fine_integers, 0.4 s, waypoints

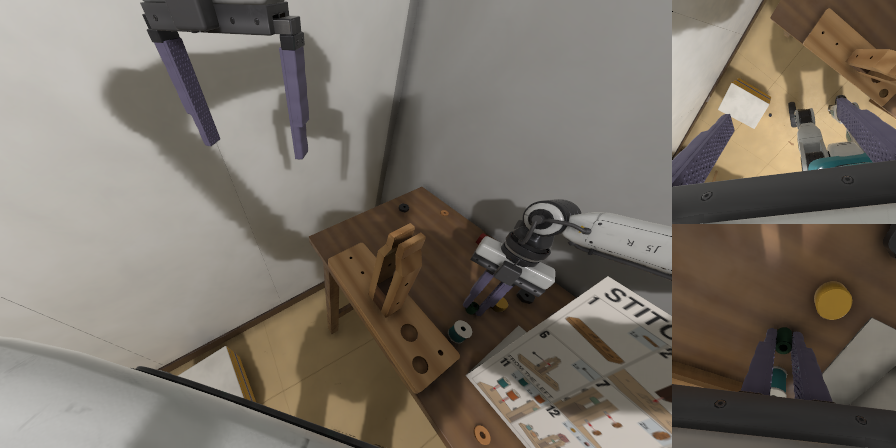R 457 -240 25, -23 11 -97, -45 -89 0, 19. L 407 209 406, 0 0 -100, 0 -100 0, 128. Base. Head 15 47. Camera 147 21 559, 66 18 -73, 26 -97 0
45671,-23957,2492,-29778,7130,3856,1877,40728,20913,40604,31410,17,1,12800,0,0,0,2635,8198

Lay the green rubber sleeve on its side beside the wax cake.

45668,-23961,2492,-29705,7105,3912,3377,40751,20926,40594,31411,15,1,12800,1,-2,9,2618,8197
